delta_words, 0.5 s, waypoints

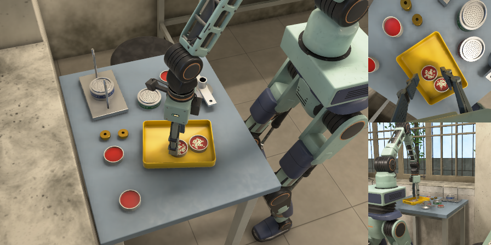R 28 872 652, -1 100 0, 23 0 97, 68. Base. Camera 929, 4 78 63, 100 -5 0

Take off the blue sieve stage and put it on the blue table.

R left 70 up 61 away 60 cw 10 B501500500
